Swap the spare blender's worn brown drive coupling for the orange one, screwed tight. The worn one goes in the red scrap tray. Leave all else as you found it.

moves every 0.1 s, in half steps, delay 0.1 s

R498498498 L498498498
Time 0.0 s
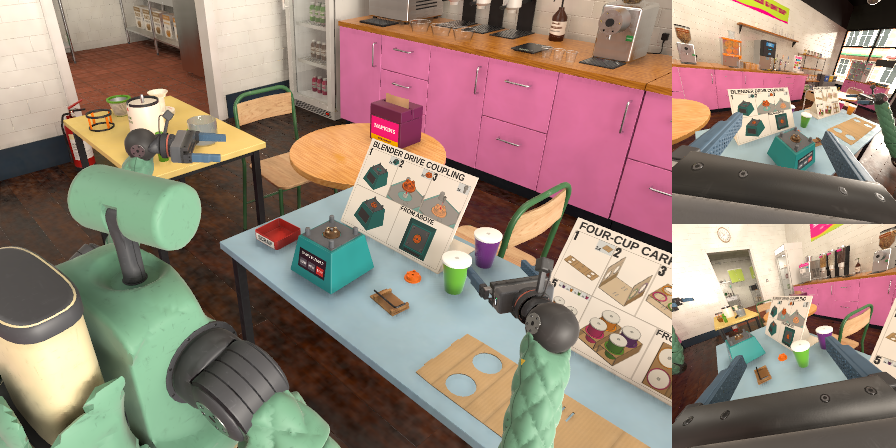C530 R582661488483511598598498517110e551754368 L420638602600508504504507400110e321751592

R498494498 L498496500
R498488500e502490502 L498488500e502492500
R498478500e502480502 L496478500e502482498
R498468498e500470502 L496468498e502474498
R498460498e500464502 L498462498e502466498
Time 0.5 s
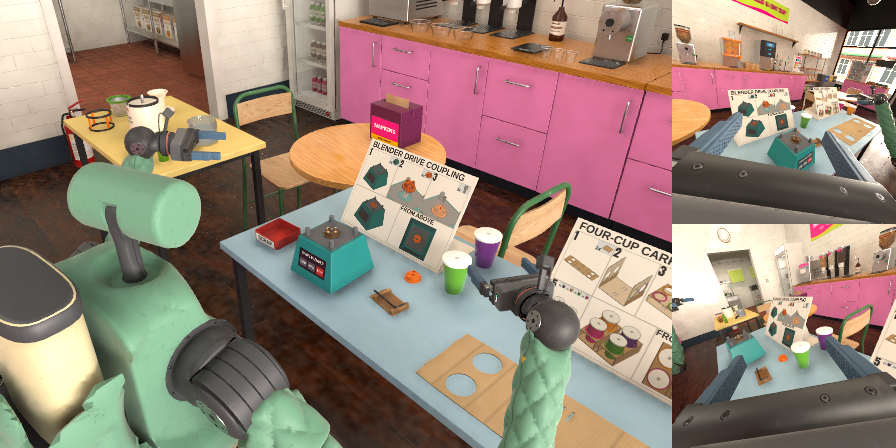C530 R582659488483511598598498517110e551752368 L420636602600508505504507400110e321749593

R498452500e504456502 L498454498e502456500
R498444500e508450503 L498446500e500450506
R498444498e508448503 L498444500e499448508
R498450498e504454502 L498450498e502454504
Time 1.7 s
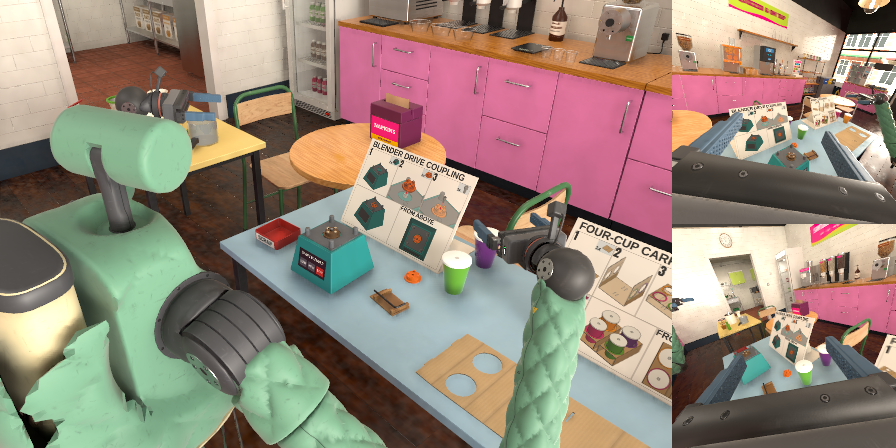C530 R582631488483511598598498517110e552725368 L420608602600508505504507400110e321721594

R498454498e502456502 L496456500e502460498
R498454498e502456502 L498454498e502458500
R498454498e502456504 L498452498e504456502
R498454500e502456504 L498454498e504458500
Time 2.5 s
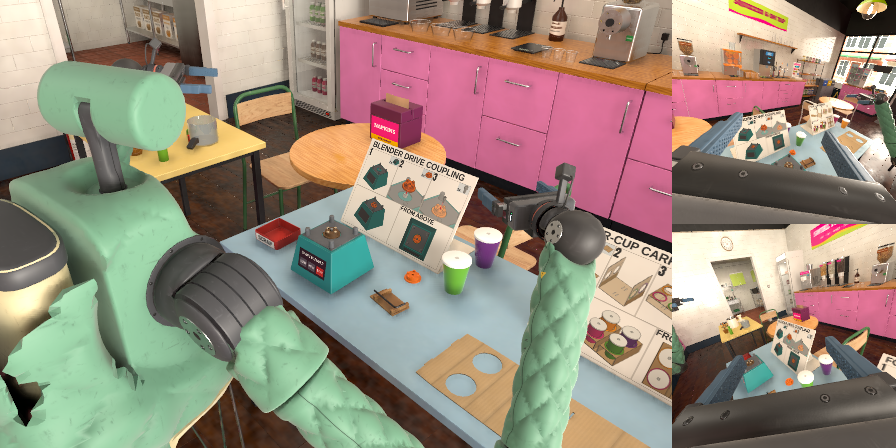C530 R582613488483511598598498517110e552707368 L420591602600508505504507400110e321703594

R498452500e502454502 L498452498e502456500
R496454498e502456502 L498456498e502460498
R498454498e502456504 L496456498e502460498
R498458498e500460504 L496458500e502462496
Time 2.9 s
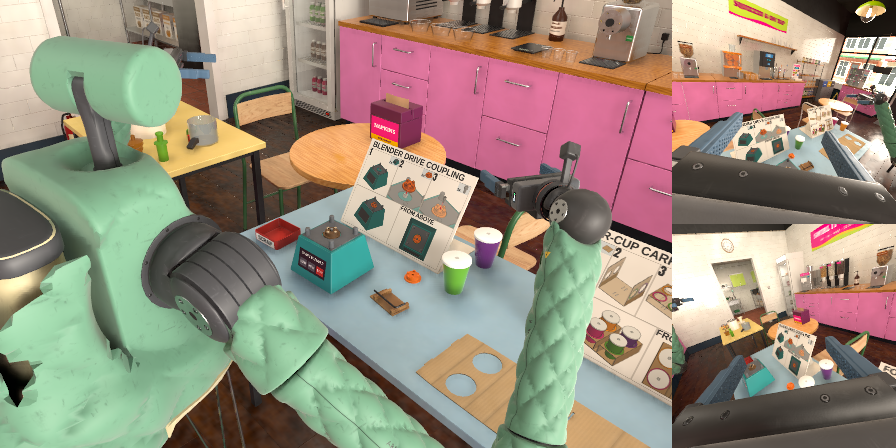C530 R582604488483511598598498517110e552697368 L420581602600508505504507400110e321694594

R498464500e496462504 L498464500e505468492
R496472500e496470502 L498472500e505476492
R496482498e500480502 L498482498e502486496
R498492498
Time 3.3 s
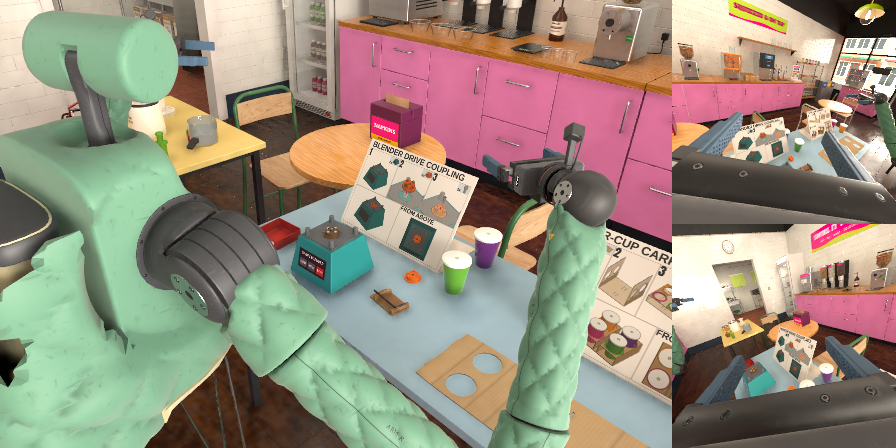C530 R582597488483511598598498517110e551690368 L420574602600508505504508400110e321687592

hold
L496496500
hold
hold
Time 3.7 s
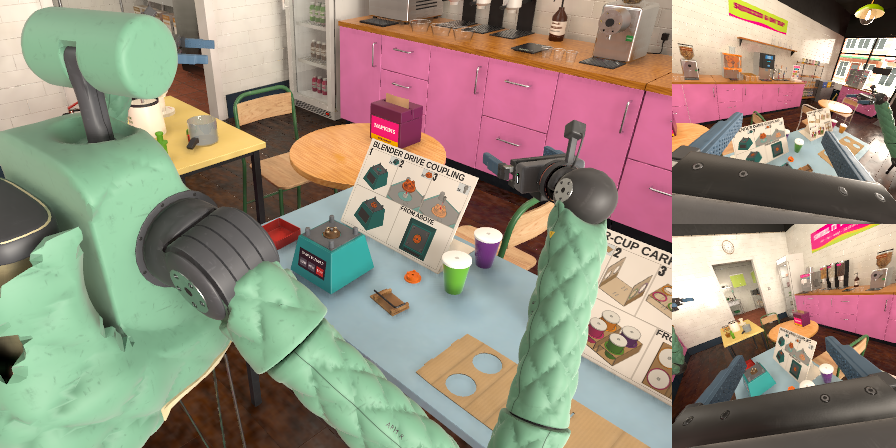C530 R582596488483511598598498517110e551689368 L420574602600508505504507400110e321686592

B499499500
B494492500
B486481500
B478469500
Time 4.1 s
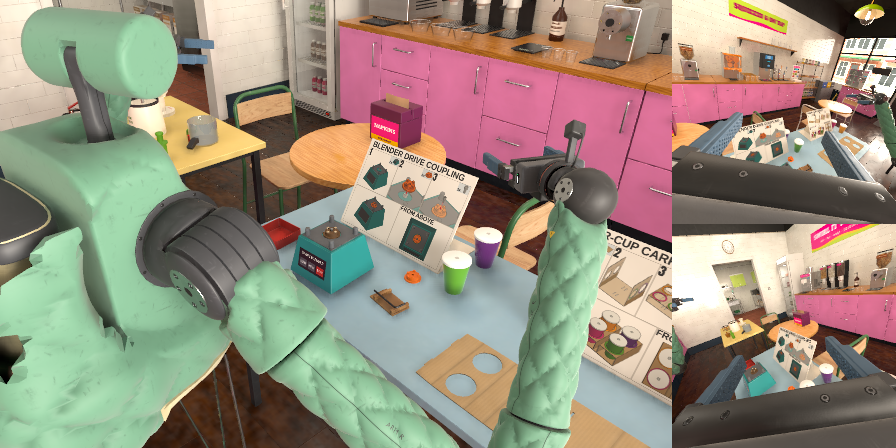C530 R582596487483511598598498517110e551689366 L420574601600508504504507400110e321686591

B472459500
B468454499
B467454499
B470457499
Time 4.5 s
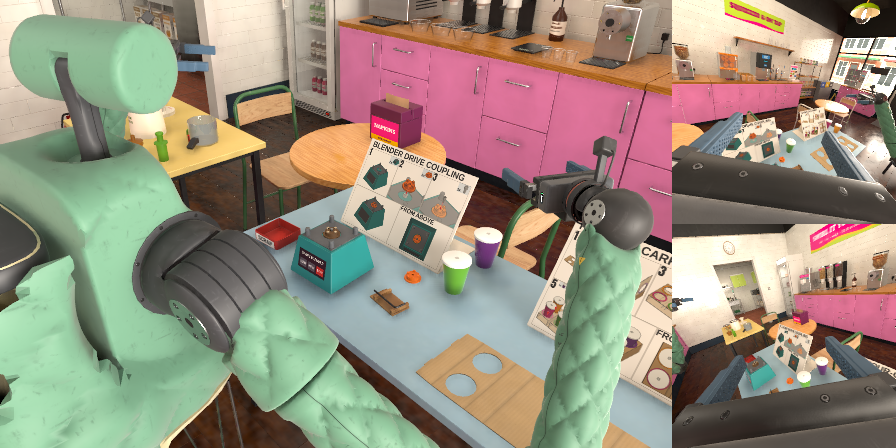C530 R587596466483510598598498517110e555689347 L426573580600508504504508400110e326685573

B475464500
B483476500
hold
hold
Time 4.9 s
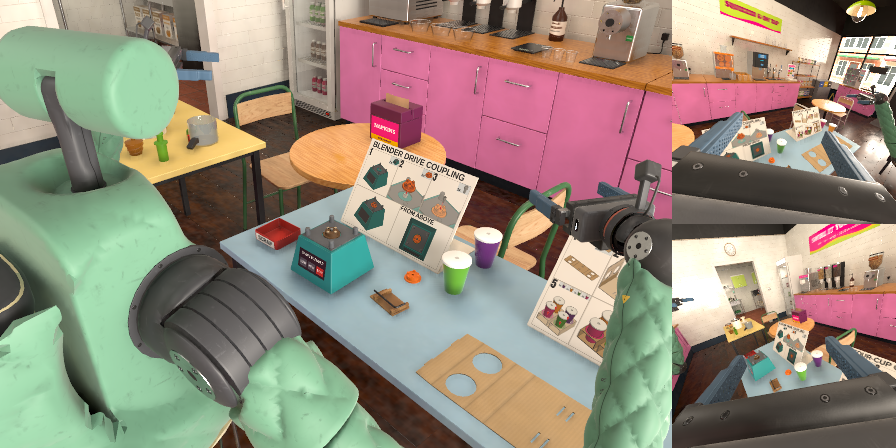C530 R592596449483510598598498517110e560689330 L430573563600508504504508400110e331686555

hold
hold
hold
hold
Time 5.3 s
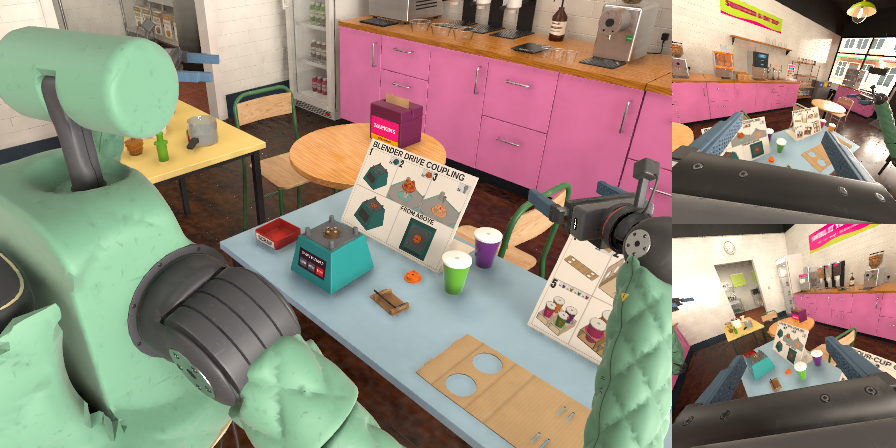C530 R591596450483511598598498517110e560689329 L430574565600508504504507400110e331686554

hold
hold
hold
hold
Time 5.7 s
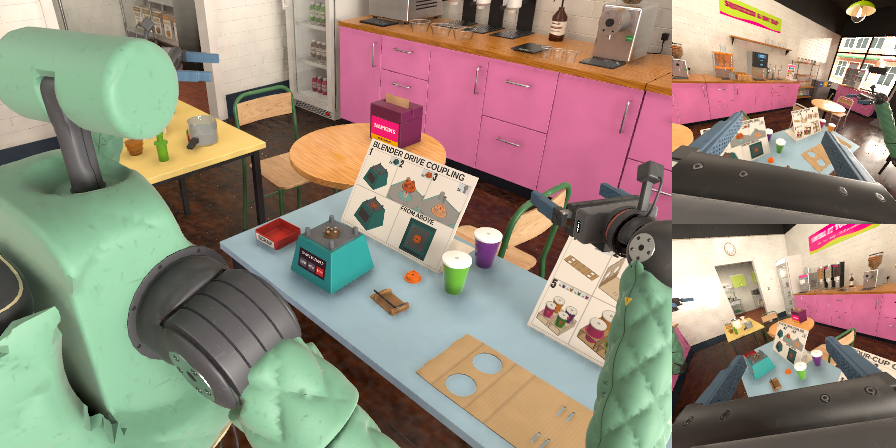C530 R592596449483511598598498517110e560689329 L430573563600508504504508400110e331686554

hold
L506492494496500504500
L521484491489498507460
L541478489479494517460
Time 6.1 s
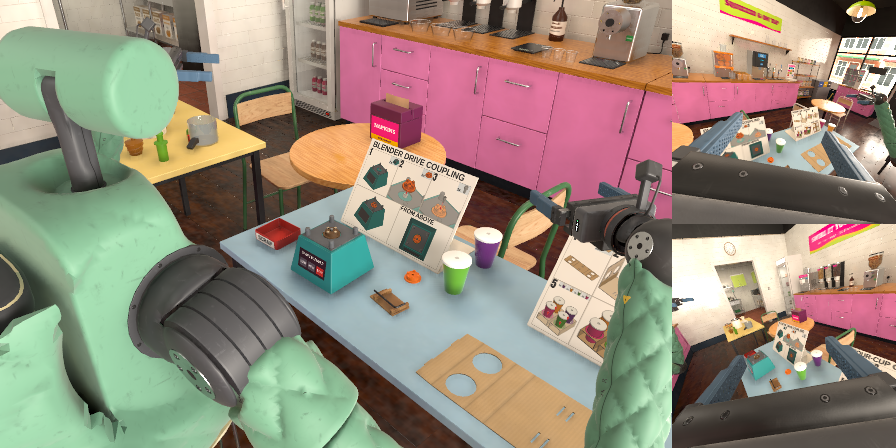C530 R591596449483511598598498517110e560689329 L431573563600509504504506400110e331685555

L557476484470492524460
L559482484466488528500
L555490484468486526460
L551496484468486524462e483386545
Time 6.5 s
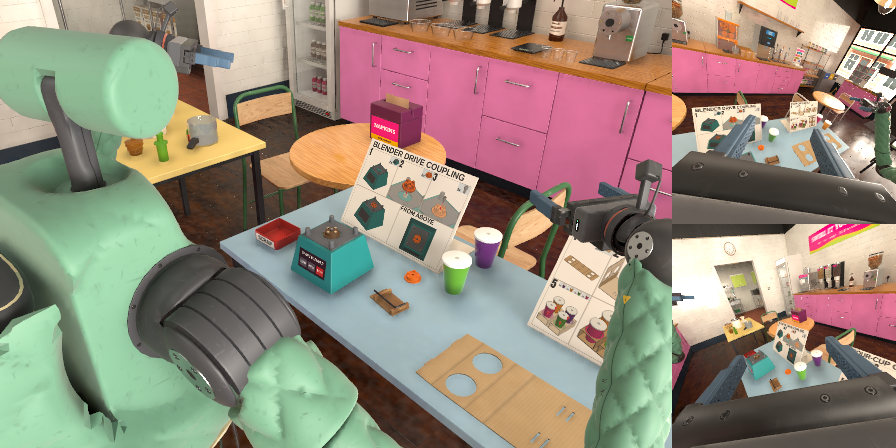C530 R592596449483511598598498517110e560689329 L442569561597525507510488401070e326664567

L551500486468484524500e489386541
L551508486468482526500
L555512484468480526500
L563520485466474528500
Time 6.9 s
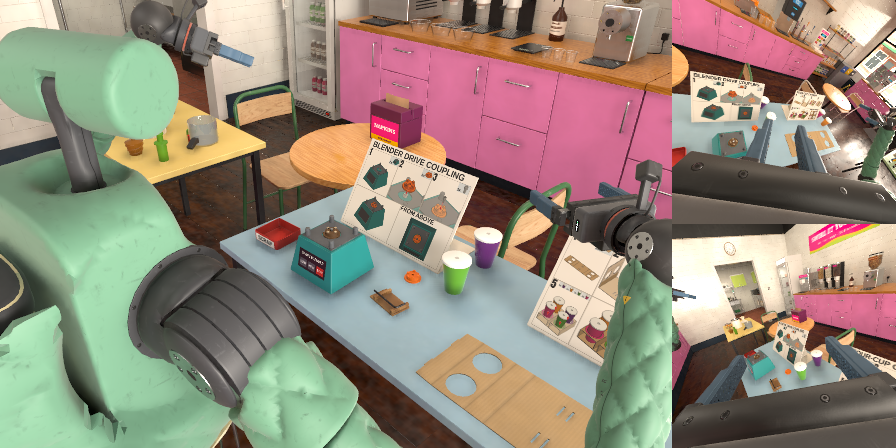C530 R591596449483511598598498517110e560689329 L453570558590544510525469408032e325641576

L576532481461466533500
L584544476457460537500
L588554474459454537500
L584562474465450538500e635464522
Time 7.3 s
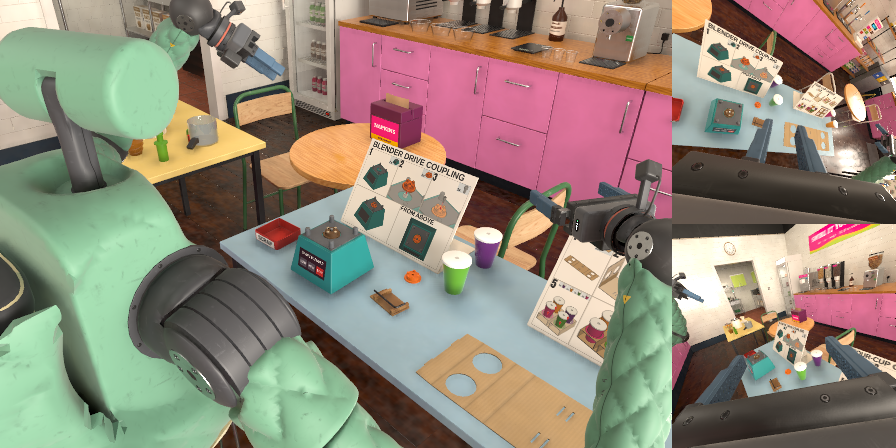C530 R592596449483511598598498517110e560689329 L469578555574566513553454429032e348629585

L584572474469446536500e599430517
L578578478473446534500e563400513
Re504500506 L568584481480448531500e548392507
Re504500506 L567592483484450529500e558406502
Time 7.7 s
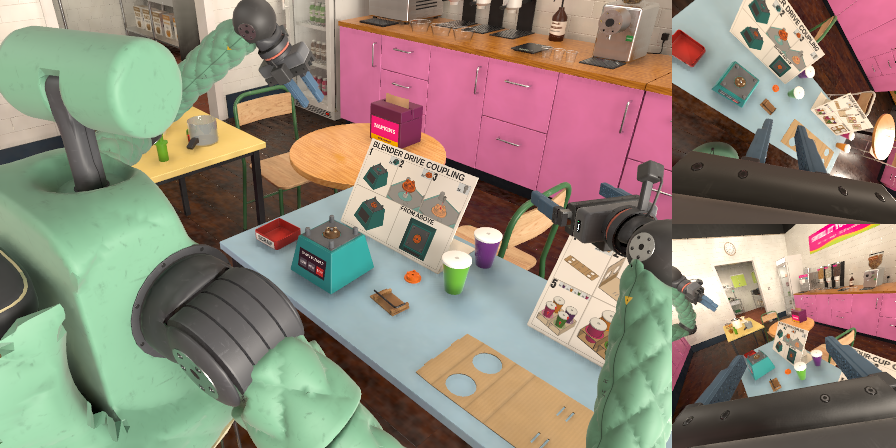C530 R592596449483511598598498517110e560689329 L488593551548586519585460466032e369615589

L563594485488452525500e566428499
L561602484490452523500e577438494
L557604486495456520500e581466492
L551602486497462518500e583474488
